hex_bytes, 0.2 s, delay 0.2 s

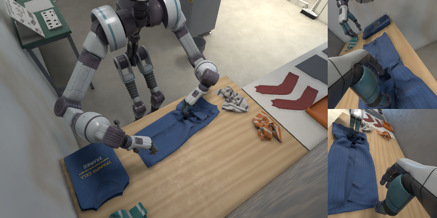R -110 1026 426, 0 100 -1, 100 0 8, 51, tips 21 22 153, 30 93 155, 6 93 155. L 167 1092 751, 0 100 0, 74 0 68, 60, tips 21 -18 154, 30 -99 154, 6 -98 154. Base. Camera 1971, 0 83 56, 100 0 0

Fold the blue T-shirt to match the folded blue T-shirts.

8008008008008008009248008008008008008008008008007AB8CD7157FC80170E7E7800800800800800800800800800800800800
